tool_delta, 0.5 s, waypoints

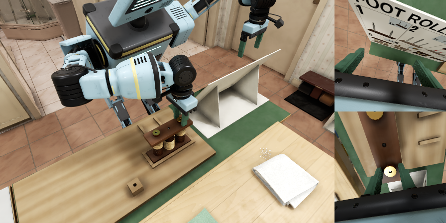R 35 544 508, 0 100 1, -58 -1 81, 36. L 350 451 832, 0 100 0, -77 0 -64, 110. Base. Camera 702, -2 71 71, 100 2 0

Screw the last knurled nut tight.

R500500500500501383500 L500500500 B500500500
